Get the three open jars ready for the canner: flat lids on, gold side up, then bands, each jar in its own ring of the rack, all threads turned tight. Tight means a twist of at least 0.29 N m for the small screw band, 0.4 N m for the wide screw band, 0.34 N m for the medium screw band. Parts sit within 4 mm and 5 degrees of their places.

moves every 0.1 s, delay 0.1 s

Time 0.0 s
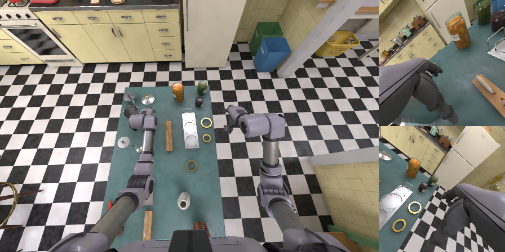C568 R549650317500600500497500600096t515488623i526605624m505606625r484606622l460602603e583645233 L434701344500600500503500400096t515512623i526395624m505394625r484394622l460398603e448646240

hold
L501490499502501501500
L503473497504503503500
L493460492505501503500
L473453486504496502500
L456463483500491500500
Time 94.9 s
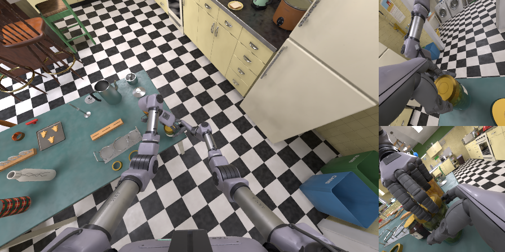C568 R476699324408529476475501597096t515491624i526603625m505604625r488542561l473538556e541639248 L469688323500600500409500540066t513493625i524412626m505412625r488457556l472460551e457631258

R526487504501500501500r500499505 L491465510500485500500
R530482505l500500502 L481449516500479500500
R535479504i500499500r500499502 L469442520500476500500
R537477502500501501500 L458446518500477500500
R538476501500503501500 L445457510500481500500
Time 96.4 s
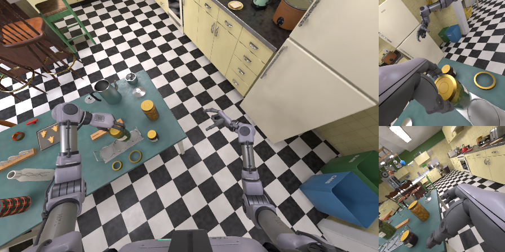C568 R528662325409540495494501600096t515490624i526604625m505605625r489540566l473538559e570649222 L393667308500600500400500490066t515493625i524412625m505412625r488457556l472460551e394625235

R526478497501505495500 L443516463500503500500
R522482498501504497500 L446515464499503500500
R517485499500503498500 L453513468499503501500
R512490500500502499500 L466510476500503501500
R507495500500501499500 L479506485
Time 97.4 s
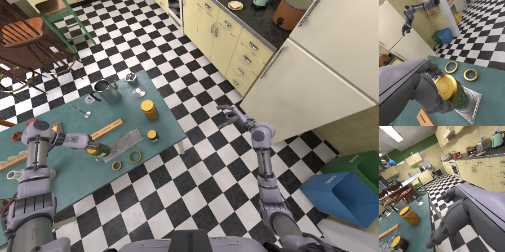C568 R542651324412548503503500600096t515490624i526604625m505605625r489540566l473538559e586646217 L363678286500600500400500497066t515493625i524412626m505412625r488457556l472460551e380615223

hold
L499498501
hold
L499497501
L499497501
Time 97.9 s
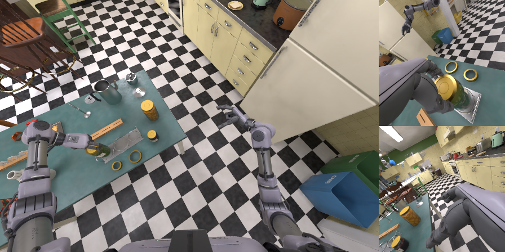C568 R542652324412547503503500600096t515490624i526604625m505605625r489540566l473538559e586646217 L362678287500600500400500497066t515493625i524412626m505412625r488457556l472460551e380615224

hold
hold
L499502500
L499508499
L499511499501500500500
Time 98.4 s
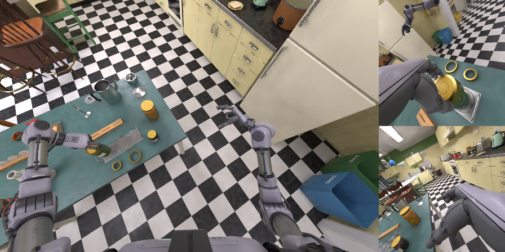C568 R542652324412547503503500600096t515490624i526604625m505605625r489540566l473538559e586646217 L362679286500600500400500497066t515493625i524412626m505412625r488457556l472460551e380615224

L499509500
L498505500
hold
hold
L500504500500500501500
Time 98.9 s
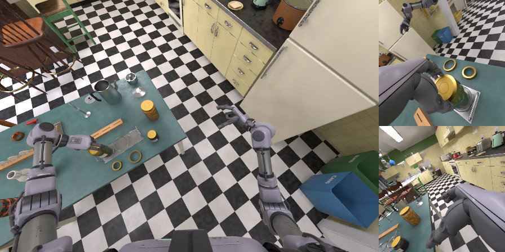C568 R542652324412547503503500600096t515490624i526604625m505605625r489540566l473538559e586646217 L362683286500600501400500497066t515493625i524412626m505412625r488457556l472460551e382617225

L500511500
L501513500
L500508501
hold
L499500501
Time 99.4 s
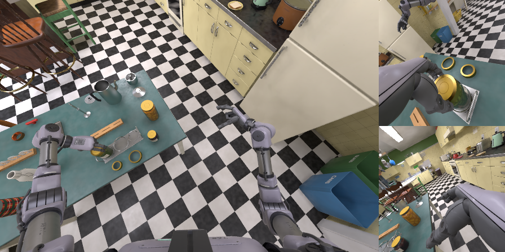C568 R542651324412547503503500600096t515490624i526604625m505605625r489540566l473538559e586646217 L362688286499600501400499497066t515493625i524412625m505412625r488457556l472460551e384619227

hold
hold
L500498500
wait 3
L500499500t504458490i498522498m500521496
L500502500t502482499i499509500m500509499
Lt500501500i500499500m500500501
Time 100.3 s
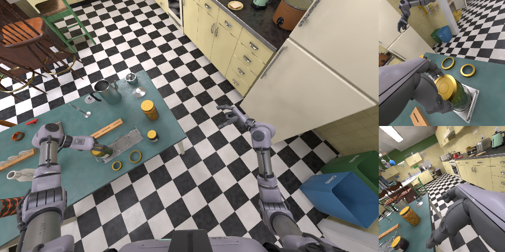C568 R542652324412547503503500600096t515490624i526604625m505605625r489540566l473538559e586646217 L362688286499600501400499497066t515493625i524412625m505413625r488457556l472460551e384619227

L500501500500501500500m500499500
hold
L500500500t499500500i500499500m500499500
L500491500t500501500i500498500m500498500
L501480500500498501500t500504499i501494500m500494500r500501502l500501502
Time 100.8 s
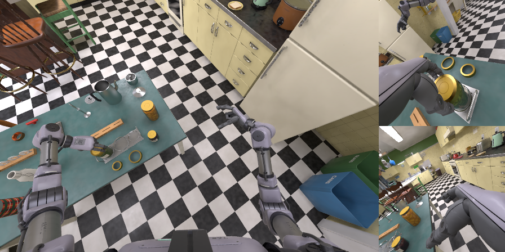C568 R542652324412547503503500600096t515490624i526604625m505605625r489540566l473538559e586646217 L362688286499600501400499498071t515496624i524410625m505410626r488457556l472460551e385619228

L512475496500493501500t500509499i501491500m500492500r500501505l500501504
L526477492500489500500t500509500i501493501m500490500r500503506l501502505
L531486490499490499500t500505501i501494500m500494500r500502506l500502505
L525493493500493498500i500498500m500498500r500501505l500501504
L513497497t500499500i500501500m500501500
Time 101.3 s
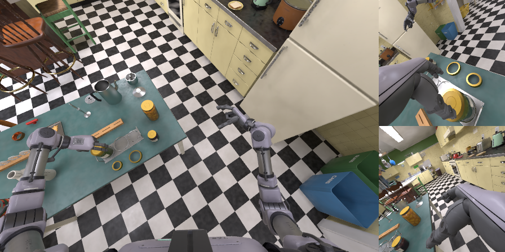C568 R542652324412547503503500600096t515490624i526604625m505605625r489540566l473538559e586646217 L370678284498600500401498486092t515506624i526399626m505399626r489460562l473462557e376613212

L504499499m500502500r500500502
Lt500499500i500502500m500503500l500500501
Li500502500
Li500503500
hold
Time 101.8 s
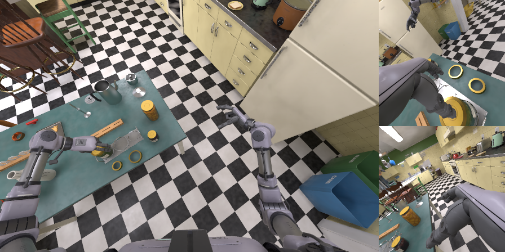C568 R542652324412547503503500600096t515490624i526604625m505605625r489540566l473538559e586646217 L374677283499600500401499483087t515504625i525403626m505402626r489460566l473462560e375611208

hold
L500500499
hold
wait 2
B502504505
B506516519
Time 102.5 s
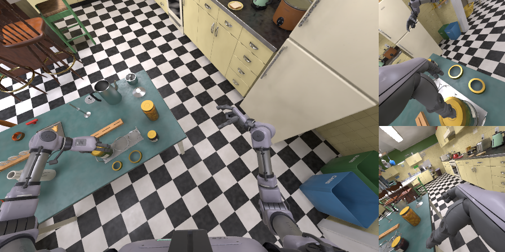C568 R542652324412547503503500600096t515490624i526604625m505605625r489540566l473538559e586646217 L374677283499600501401499483086t515504625i525403626m505402626r489460566l473462560e375610208

B511530536
B513538546
B513537544
B509526530
hold
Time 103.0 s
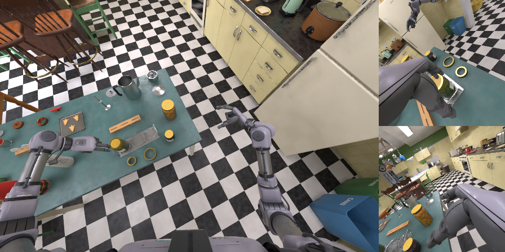C568 R540653322412547503504500600096t515490624i526604625m505605625r489540566l473538559e585648213 L371679282499600501401499484086t515504625i525403626m505402626r489460566l473462560e374612208

hold
hold
hold
hold
hold
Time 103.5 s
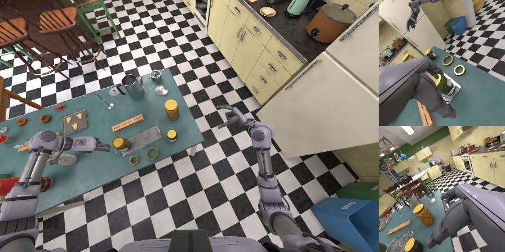C568 R540650322412547504504500600096t515490624i526604625m505605625r489540566l473538559e582645215 L371676283499600501401499484086t515504625i525403626m505402626r489460566l473462560e371609208

hold
hold
L513502493i500499500
L529506485499499500500t500497500i500503500m500504500
L544514478498497500500t500496500
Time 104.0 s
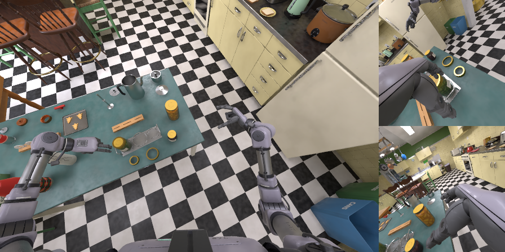C568 R540650322412547504504500600096t515490624i526604625m505605625r489540566l473538559e582645215 L374677281499600500401499484086t515504625i525403626m505403626r489460566l473462560e371608206

L552522476498493500500m500504500
L554531478498488499500t500497500m500501500
L551539482499484499500t501482500i499508500m500509499r500499498l500500498
L541543493501480499500t500499500i500501500m500501500r500500501l500501500
L530543503503479500500t500491500i500505500m500505500r500500499l500500499
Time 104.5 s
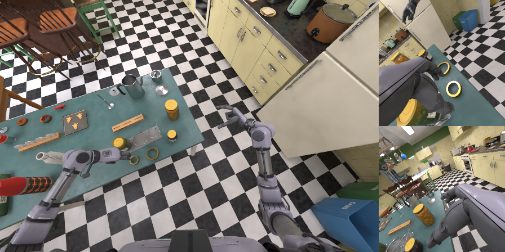C568 R540650322412547504504500600096t515490624i526604625m505605625r489540566l473538559e582645215 L400692270499600497406498465065t516491625i524410626m505411625r489460565l473462559e376614191

L516534508503482500500t499508499i500497499m500496500r500500501l500500501
L506523509502488500500
L499512506501494500500
Lt500503500i500499500
hold
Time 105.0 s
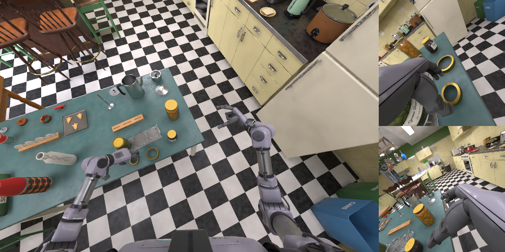C568 R540650322412547504504500600096t515490624i526604625m505605625r489540566l473538559e582645215 L406705273500600500417500445076t515498624i525408625m505408625r489460566l473463559e392629187

hold
L499512500500500501500t500499500i500501500m500501500
L499524500
L501525500
L500518501
L499510500
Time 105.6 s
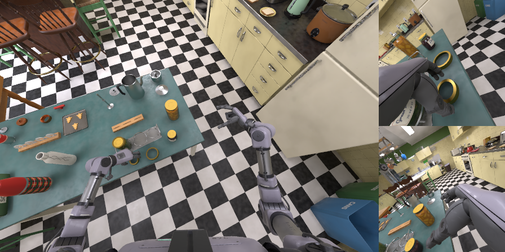C568 R540650322412547504504500600096t515490624i526604625m505605625r489540566l473538559e582645215 L406712273500600500417500444074t515498624i525408625m505408625r489460566l473463559e396633189

hold
hold
L500500500
R499501500t500503501i500496501m500498500 Lt500499500i500503500m500502500
R494506500500499500500t500505501i499495501m500495500 Lt500495500i499506500m500505500
R487512500500497501500m500495500 Lt500492500i499509500m500508500
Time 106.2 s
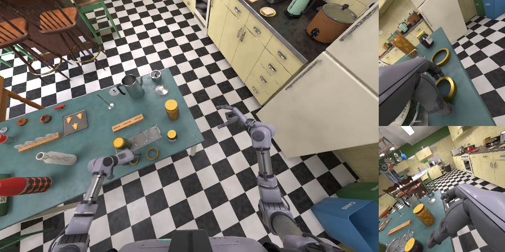C568 R540650322412547504504500600096t515491624i526603625m505604625r489540566l473538559e582645215 L406715273500600500417500445073t515497624i525409625m505409625r489460566l473463559e398635190

R479519501500495502500m500499500 Lt500489500i499506500m500510500
R473525501500493503500t500509502i500495501m500496501r500500498l500500499 L500499500t500496500i499506500m500505500
R469530501500492503500t499500500i500501500m500499500r500501500l500500501 L501494500500501499500t500502500i500501500m500501500
R467532501501491503500t500507501i500497500m500495500r500500499l500500499 L505487501501502499500t501493500i500504500m500503499r500500499l500500499
R466533501501491503500t500514501i500494501m500492500r500500497l500500497 L515475504502505498500t501483499i499507500m500507499r500500497l500500497
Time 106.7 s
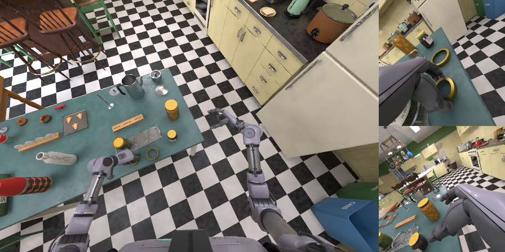C568 R528661322410544495495500600083t515499626i525597626m505598626r489540565l473538559e571647218 L406714273500600500417500445059t515491624i524417625m505417625r489460566l473463559e397634189

R467531501500492503500t500520501i499490501m500490500r500500497l500500497 L527466508503507496500t502476497i499510499m500510498
R467531500500492502500t500491498i500504499m500504500r500500502l500500501 L537461516503508495500t501478497r500500497l500500497
R467531500500493502500l500500503 L544461524503508495500t501478497i499513499m500512498r500500497l500500498
R466532500500493501500 L550463532503508496500l500500498
R467531500500493500500 L550470536502507498500r500500497l500500498
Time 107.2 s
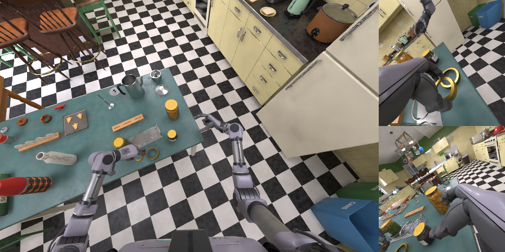C568 R511677322410539482480499598080t515501626i525596626m505596626r489540565l473538559e557647226 L421697280506600505411508455055t514488625i524418625m505418625r489460562l473463556e399635190

R466531498500493500500 L551477539500506499500
R466531497500494500500 L553482542499506501500i499512499r500499497l500499498
R468528497500495499500 L554490542499505503500
R470526497499496499500 L556497541498504504500
R476521497499497499500 L552503535497503504500t502478497r500499499l500499499
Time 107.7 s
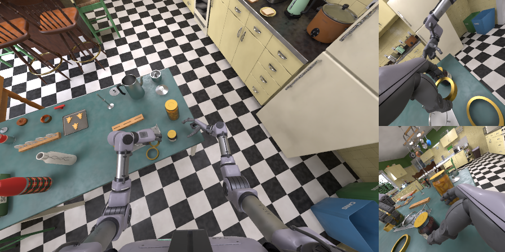C568 R493693320412538471468499595088t515495624i525598625m505598626r489540566l473538560e547643238 L448686300507600505406508465055t514489625i524418626m505419625r488459557l473462553e431648213

R480518496500498499500 L547506530498503504500
R486513497500499498500 L536509520498502504500
R490510497 L524509512499501503500r500499499l500499499
L511506505
R498502499500500500500
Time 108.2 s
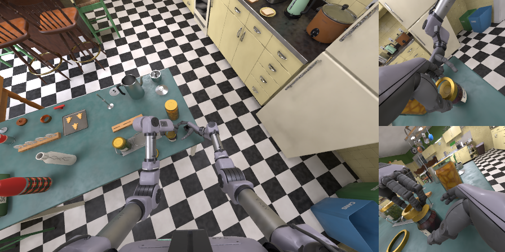C568 R483702318414539468465500594088t515495624i525598625m505598626r489540566l473538560e542639245 L469689313500600500405500469055t514489625i524418626m505419625r488458556l472461551e457644230

L500500500500500500500
hold
hold
hold
R492505496t500504500i500497500m500497500 L500505500499499500500
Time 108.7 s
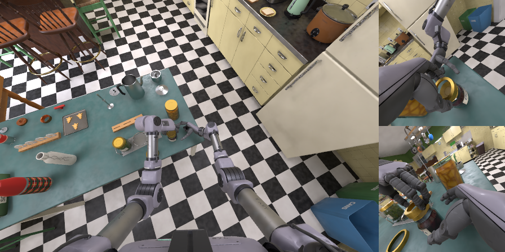C568 R483702318414539468465500594088t515495624i525598625m505598626r489540566l473538560e542639245 L470689314500600500405500470055t514489625i524418626m505419625r488457556l472460551e458644231

R482509493t500505500i500495500m500496500 L500508500
R474511491m500495500 L500509499499497500500
R474510491500499500500t500505501l500500499 L500507499500496500500
R481509492t500501500i500499500m500499500l500499500 L501507500500496499500
R487506495l500499500 L500506500500497499500
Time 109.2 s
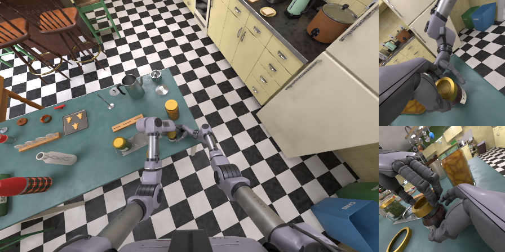C568 R473707314414539467464500593076t515502625i525593625m505593626r489540566l473538559e538637248 L470693313500600499406500465055t514489625i524418626m505419625r488457556l472460551e458644230

R493503497l500500501 L499504500500498500500
R498501499l500501500
hold
hold
hold
hold
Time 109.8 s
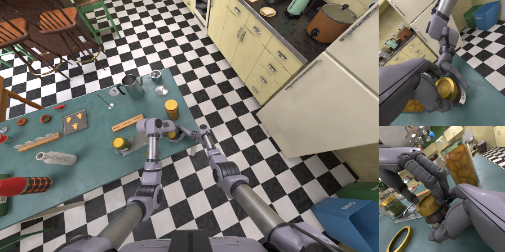C568 R471708313414539467464500593077t515501624i525593625m505593626r489540566l473538560e537635250 L470694313500600499407500463055t514489625i524418626m505419625r488457556l472460551e458644229

Rt500501500i500498500m500499500 Lt503472495i499514498m500513497
Rt500505500i500495500m500495500 Lt505458488i498522496m500521494r500500501
Lt505454485i498524495m500523493
Rt500504500i500495500m500495500 L500500500500504500500t506453484i498526495m500524493
Rt500504500i500495500m500495500 L501501500500524500500r500500499
Rt500504500i500495500m500495500 L501501500500545500500
Rt500504500i500500501m500500499 L500501501500556500500
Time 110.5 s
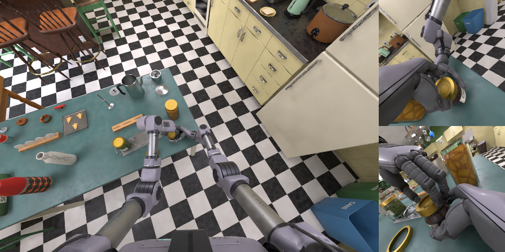C568 R471708313414539467464500593064t516507624i524586625m505586626r489540566l473538560e537635250 L470694313500600499401500484054t516487624i524418625m505419625r488457556l472460551e457643233

Rt500509500i500496500m500497499 L500501500500561500500
Rt501527497i499487499m500487498r500500497l500500498 L500501500500561500500
Rt503542490i498477497m500478496 L500501499499562500500
Rt503546487i498475496m500477494r500500497l500500497 L500501499499560500500
Rt504547486i498474496m500475494r500500497 L500501499500557500500
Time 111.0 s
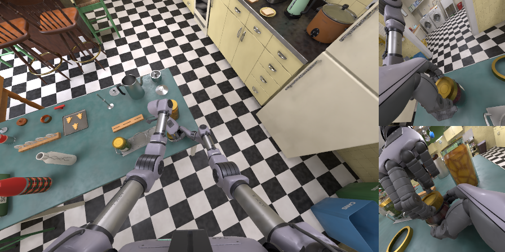C568 R470708313414539467464500593060t515510625i524584626m505585625r489540563l473538557e537635250 L470695313500600500448500585054t516487624i524418626m505419625r488457556l472460551e462624261

Ri498474495l500500498 L500500499500536500500t503453484i498527494
Rr500500497l500500498 L500500499499514501500
Rr500501497l500500498
hold
Rr500501498l500501498 Lt505464491i499520497m500519495
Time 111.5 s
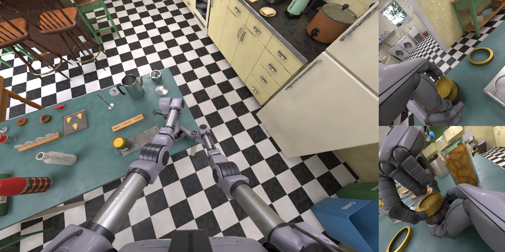C568 R471708313414539467464500593059t515510625i524584625m505584625r488541559l473538554e537635250 L470695313499600499478501598054t513487624i524419625m505419625r488457556l472460551e466618266

Lt502487499i500507500m500507499
Rr500501498l500501498 Lt500501500i500499500m500500501
L500501500500501500500m500499500
Li500499500
Rr500501499l500501499 Lt500499500m500499500
L500500499500496500500t500502500i500497500m500497500
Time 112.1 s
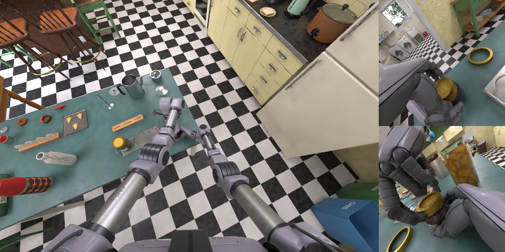C568 R471708313414539467464500593059t515510625i524584625m505584625r488542556l472539552e537635250 L470695313499600499478500598059t513490624i524417626m505417626r488457556l472460551e466618266

L500501500501475499500t501505500i501494500m500493500r500501503l500501502
L499501500501453499500t502509500i501492500m500492500r500501505l501502505
L497501500501441499500t502505500m500495500r500501505l501502506
L499501499500439499500t501501500i500499500m500499500r500501506l500501505
L500501499500438499500t500498500m500502500r500501505l500500503
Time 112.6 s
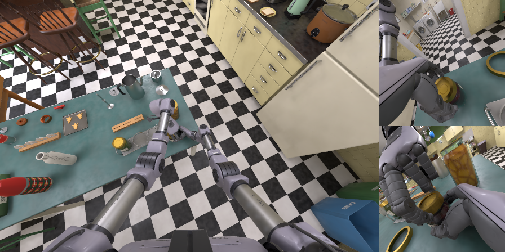C568 R471708313414539467464500593059t515510625i524584625m505584625r488543555l472540551e537635250 L470695314499600501430499572074t515498624i525409626m505409626r488458560l473462556e460629257

L500500499500437499500t500498500i500503500m500503500r500501504l500500502
L500500499500436499500
L500500498501442499500t500499500l500500501
L500499499501463499500i500501500
L500499500501484499500
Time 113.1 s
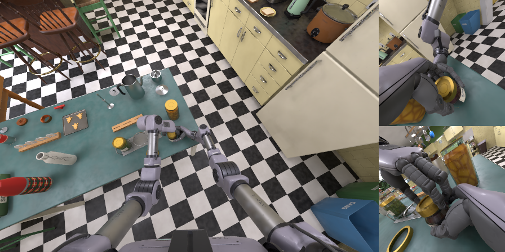C568 R471708313414539467464500593059t515510625i524584625m505584625r488543555l472540551e537635250 L470695313499600500404499471069t515496624i524411626m505411626r489460566l473462559e457644231

hold
hold
hold
hold
L501501499
hold
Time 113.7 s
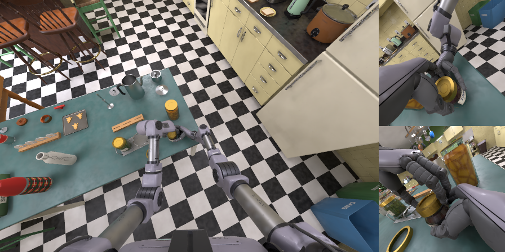C568 R471708313414539467464500593059t515510625i524584625m505584625r488543555l472540551e537635250 L469695313500600501409500458069t515495624i524412626m505411626r489460566l473462559e458645227

hold
hold
Lt500498500m500502500
Lt500495500i500504500m500505500
Lt500495500
L500500500500501500500t500495500i500504500m500505500
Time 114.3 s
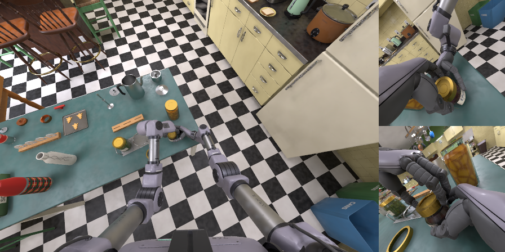C568 R471708313414539467464500593059t515510625i524584625m505584625r488543555l472540551e537635250 L470695313500600501409500458063t515492624i524414626m505415626r489460566l473462559e458645227

Lt500495500i500504500m500506499
L500500500500505500500t500496500i500504500m500501499
L500500500500524500500t500493500m500504499
L500501500500546501500t501474496i499511499m500513497r500500498l500500498
L500500501500558500500t503458489i498520497m500521495r500500497
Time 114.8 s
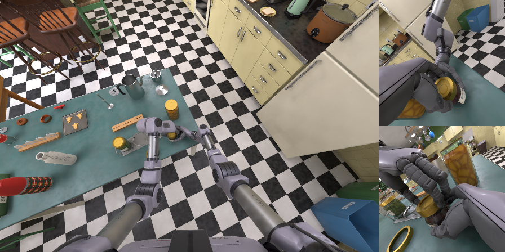C568 R471708313414539467464500593059t515510625i524584625m505584625r488543555l472540551e537635250 L470695313500600501402500480057t515488624i524416626m505417625r489460566l473462559e457644230

L501500501499563500500t504455485i498523496m500524493r500500497l500500497
L501500500499563500500t504453484i498525495m500526492r500500497
L502500500499562500500r500500497l500500498
L502500499499562500500l500500498
L501500499499559500500r500499497l500500498
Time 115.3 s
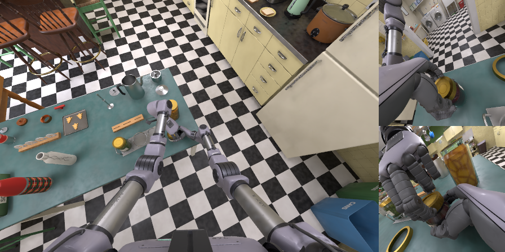C568 R471708313414539467464500593059t515510625i524584625m505584625r488543555l472540551e537635250 L470696313500600500438500578054t514486625i524418625m505418625r489460560l473462556e459629257

L501499499499538500500
Lr500499497l500499498
hold
L500499500500500500500
L501499500t506454484r500499499l500499498
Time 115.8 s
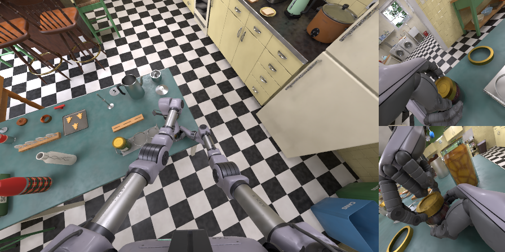C568 R471708313414539467464500593059t516509625i524584625m505584625r488543555l472540551e537635250 L470696313500600500478500597054t514486625i524418625m505418625r488458557l473461553e466618266

hold
Lt504464490i499519497m500520495
Lt501487499i500506500m500507499l500500501
Lt499500500i500499500m500499500r500501501
Lt499500500l500501501
L500500500500501500500t500499500i500499500m500499500
Lt500499500i500499500
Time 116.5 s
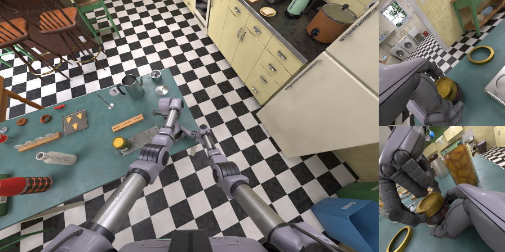C568 R471708313414539467464500593059t515509625i524584625m505584625r488543555l472540551e537635250 L470695313500600500478500598058t514489625i524416625m505416625r488458557l473461552e466619266

L500500500500497500500t500502500i500497500m500497500
L500500500500476501500t500505499i501494500m500493500r500501502l500500502
L500500500500453501500t501509499i501492500m500491500r500501505l500501505
L499500499500440500500t501505500i500495500m500495500r500501506
L499500499500437500500t501501500i500499500m500499500r500501506l500501504
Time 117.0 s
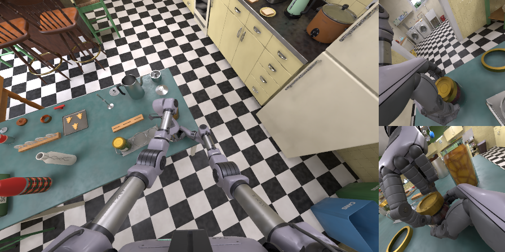C568 R471708313414539467464500593059t515510625i524584625m505584625r488543555l472540551e537635250 L470695314499600500439499580073t515496624i525408626m505408625r489459560l473462556e463624262

L499500498500438499500i500502500m500502500l500500503
L499500498500438499500i500503500m500503500r500500502
L499500498500439499500t500499500i500503500m500503500r500500501
L500500499501442499500
L500500499501463500500r500500501
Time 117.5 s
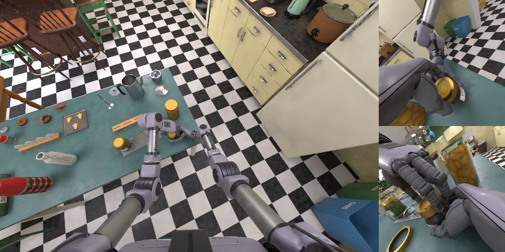C568 R471708313414539467464500593059t515510625i524584625m505584625r488543555l472540551e537635250 L470695313500600499402499482069t515495624i524411625m505411625r489460565l473462559e456642236

L500500500501485500500
hold
hold
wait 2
Lt500495500i500503500m500503500
Lt500494500i500505500m500505500
